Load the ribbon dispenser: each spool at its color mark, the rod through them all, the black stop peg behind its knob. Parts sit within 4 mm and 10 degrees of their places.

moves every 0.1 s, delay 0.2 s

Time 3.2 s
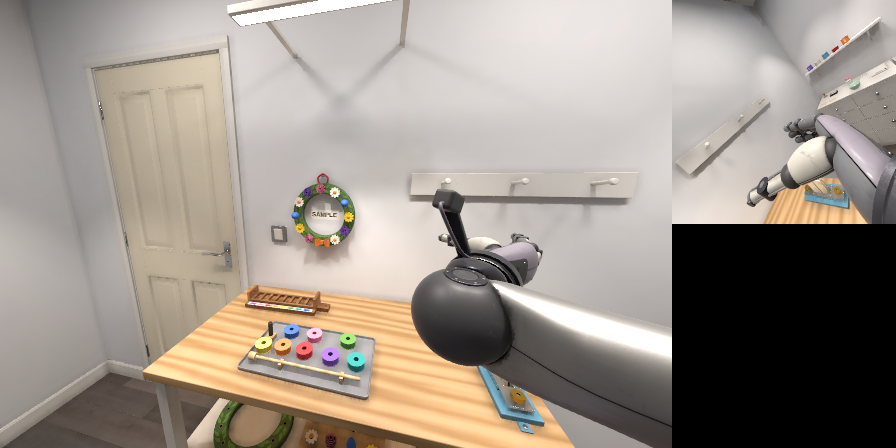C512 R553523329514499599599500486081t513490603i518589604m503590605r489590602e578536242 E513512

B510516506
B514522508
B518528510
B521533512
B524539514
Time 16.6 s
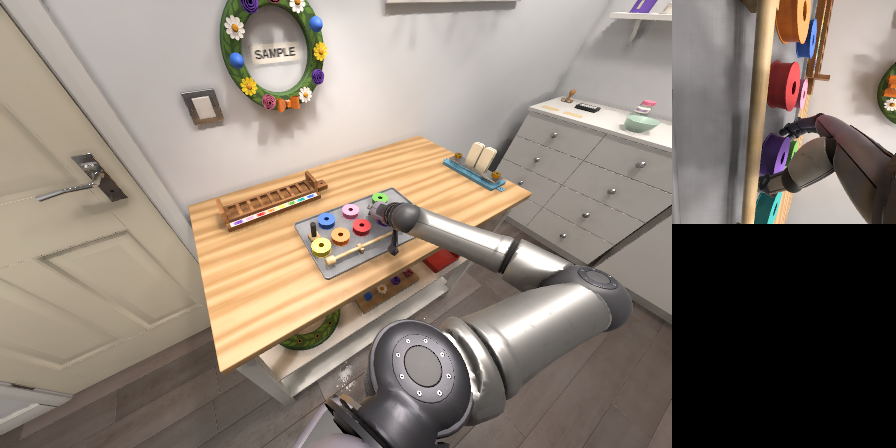C544 R541624384540575553421499561052t513507605i520572606m505571606r492534556e591575293 E450545

Rt500510500i500501500m500496499r500500498
Rt501517499i500498500m500493499
Rt501517498i500494499m500492498r500500497
Rt501517498i499492499m500489498
R499494500i499491500m500488498r500500498
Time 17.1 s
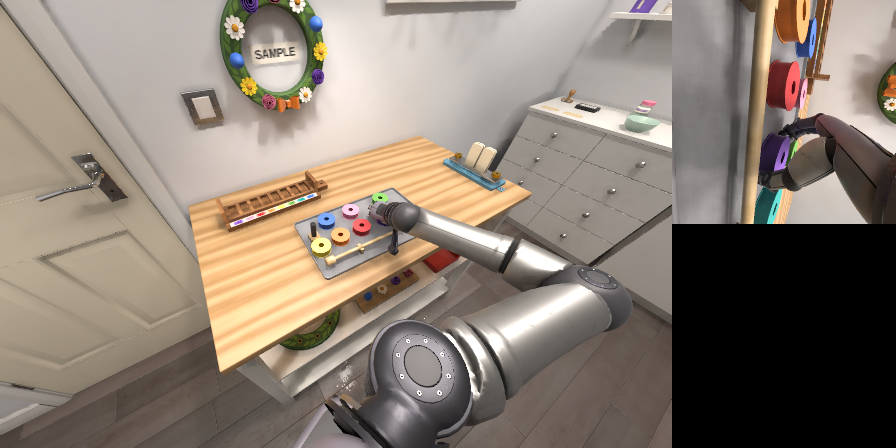C544 R541624384540575553421499561050t513509605i520572606m505572606r492534554e591575293 E450545

R498486500i499492500r500500498
R493472500499500501500t500517498r500500498
R485461500497501503500
R469458501493502507500r500500498
R453461503490503511500
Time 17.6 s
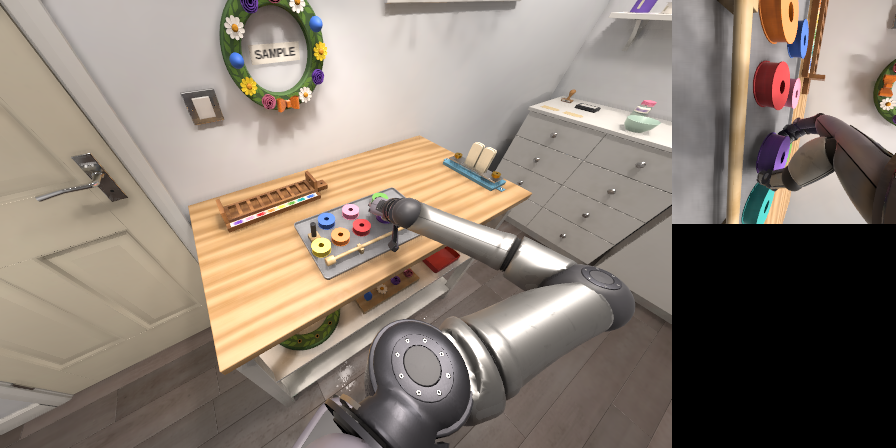C544 R540617384540576552421499562050t513509605i520571606m505571605r492534550e591574294 E450545

R440471504487504515500
R432479504486504517500r500501498
R429486504485505518500
R427489504485505518500
R427491504485505518500
